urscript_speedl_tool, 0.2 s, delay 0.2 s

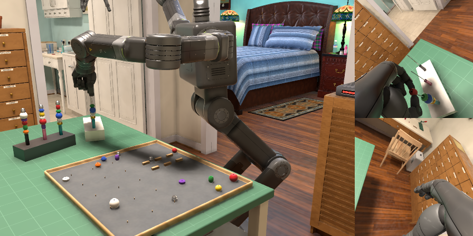R -382 -55 1679, 0 100 0, -97 0 -26, 96, tips 15 -12 123, 21 106 124, 4 106 125, -13 107 122, -28 104 102. L -318 264 1201, 0 100 0, 38 0 -93, 2, tips 17 -34 106, 18 -59 107, 7 -44 68, -10 -41 60, -22 -40 55. Base. Camera 423, 0 28 96, 100 1 0

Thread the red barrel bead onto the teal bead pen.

speedl(in_tool([0.000, 0.000, 0.000, 0.00, 0.00, 0.00]), a=5) # right
rq_move(0) # right
set_thumb([0.000, 0.000, 0.000]) # right
set_index([0.000, 0.000, 0.000]) # right
set_middle([0.000, 0.000, 0.000]) # right
set_ring([0.000, 0.000, 0.000]) # right
set_little([0.000, 0.000, 0.000]) # right
speedl(in_tool([0.001, -0.002, 0.022, 0.00, 0.00, 0.00]), a=5) # left
rq_move(255) # left
set_thumb([0.000, 0.000, 0.000]) # left
set_index([0.000, 0.000, 0.000]) # left
set_middle([0.000, 0.000, 0.000]) # left
set_ring([0.000, 0.000, 0.000]) # left
set_little([0.000, 0.000, 0.000]) # left
set_base([0.000, 0.000, 0.00])
